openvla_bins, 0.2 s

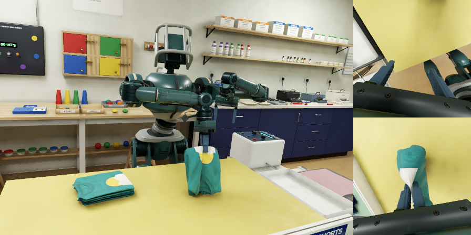R 117 134 1068, 1 100 0, -38 0 93, 7. L 243 11 1296, -7 97 23, -97 -13 22, 80. Base. Camera 1368, 8 -97 -23

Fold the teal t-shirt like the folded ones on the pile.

122 141 145 128 128 128 17 128 128 128 128 128 128 186 128 128 128
